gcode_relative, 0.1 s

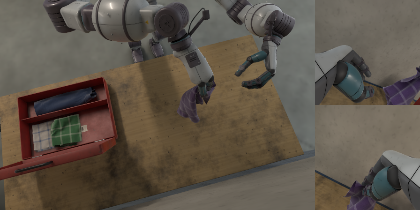R 927 29 1274, 24 20 -95, 97 0 24, 0, tips 20 46 154, 30 63 155, 5 63 154. L 905 215 1163, 14 -92 -37, -99 -14 -1, 26, tips 21 -35 153, 30 -81 155, 6 -81 155. Base. Camera 1165 -187 2020, -29 6 -96, 30 95 -4

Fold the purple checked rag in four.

T1 G91 G1 X0.0 Y0.0 Z0.0 A0.0 B0.0 C0.0 S0.3
T2 G91 G1 X-0.4 Y-8.5 Z4.8 A-1.0 B-1.5 C1.6 S26.7
